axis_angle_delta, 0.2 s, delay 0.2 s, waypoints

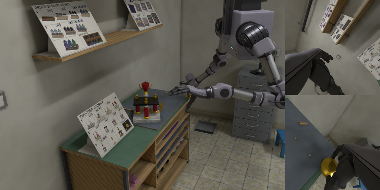R 167 -677 45, 1 2 -100, -26 -97 -2, 33, tips 15 13 114, 24 78 113, 5 45 63, -12 43 56, -28 40 51. L 420 286 427, 76 4 -65, -65 20 -73, 96, tips 15 12 123, 26 -105 124, 5 -106 125, -16 -106 122, -40 -102 103. Base. Camera 630 1498 975, -2 -92 -38, -100 4 -4

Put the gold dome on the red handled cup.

right position: 1.9 1.5 2.1; gripper: 1.8; thumb: 0.2 1.4 -0.3; index: -0.1 -1.0 -0.2; middle: 0.0 0.0 0.0; ring: 0.0 0.0 0.0; little: 0.0 0.0 0.0
left position: 0.0 0.0 0.0
base: 0.0 0.0 0.0
